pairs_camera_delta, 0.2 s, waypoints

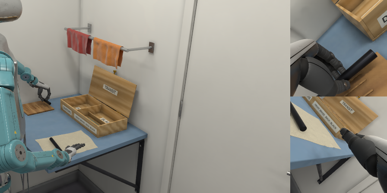R -346 322 1468, 5 71 70, 31 -68 67, 30, tips 56 104 75, 26 143 97, 4 154 102. L -676 18 2077, -6 92 39, -73 23 -64, 12, tips 15 -33 124, 21 -60 125, 5 -60 125. Base. Camera 1675, 9 -93 -36

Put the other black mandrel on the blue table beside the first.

R: position x=+0 y=+0 z=+0 rotation rx=-0.3 ry=-0.4 rz=+0.2 grip=+1 thumb thumb_x=+0 thumb_y=+0 thumb_z=+0 index index_x=+0 index_y=+0 index_z=+0 middle middle_x=+0 middle_y=-1 middle_z=+1 | L: position x=+4 y=-2 z=-10 grip=-11 thumb thumb_x=+3 thumb_y=-26 thumb_z=-11 index index_x=-1 index_y=+17 index_z=-7 middle middle_x=+0 middle_y=+10 middle_z=-4 | base forward=+0 left=+0 turn_left=+0.0
